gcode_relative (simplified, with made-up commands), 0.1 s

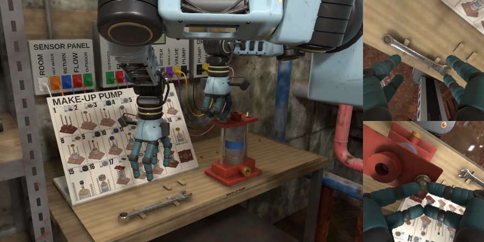R 406 -1 198, 0 0 -100, -26 96 0, 8, tips 19 -12 108, 19 12 108, -19 7 107, -19 -7 108. L 438 238 122, 1 -1 -100, 29 -96 1, 68, tips 18 43 131, 19 -42 131, -19 -42 131, -19 42 131. Base. Camera -110 757 464, 63 -73 -28, -76 -65 0

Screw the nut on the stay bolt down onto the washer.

T1 G91 G1 X-2.0 Y2.8 Z-0.4 A-0.1 B0.1 C12.4 S14.6
T2 G91 G1 X0.1 Y0.3 Z-0.1 A0.0 B0.0 C0.0 S68.1
